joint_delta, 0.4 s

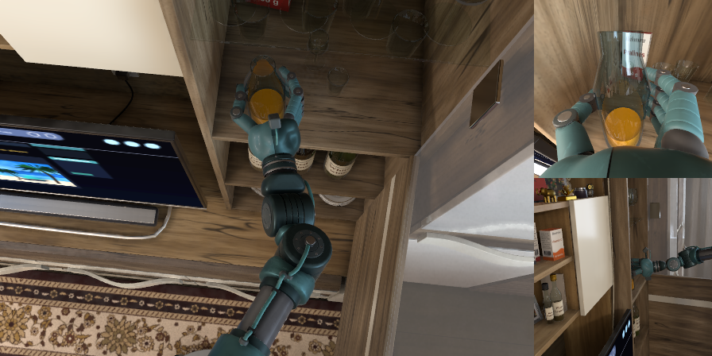R joints -21 23 94 -41 -15 70, 618 453 127, 49 87 -9, 87 -49 4, 64, tips 0 -44 144, 35 34 147, 12 39 146, -12 39 147, -35 39 147. Camera 352 113 1052, 17 21 -96, 78 -62 0

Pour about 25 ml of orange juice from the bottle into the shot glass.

R473476431660673510485t500528495i500485497m500486498r500486498l500486498
